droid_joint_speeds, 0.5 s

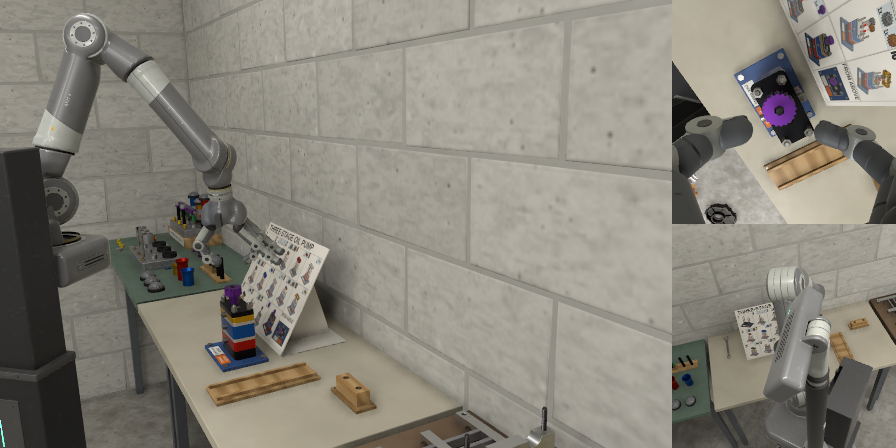R joints 36 16 -37 129 19 45 -30, 246 -377 244, 17 -1 -99, 22 -98 5, 52, tips 0 -39 161, 30 121 160, 0 37 163, -30 122 159. Torso joints 868. Base. Camera -1094 -1044 645, 94 27 -21, 27 -96 -3

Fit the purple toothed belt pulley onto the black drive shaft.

done
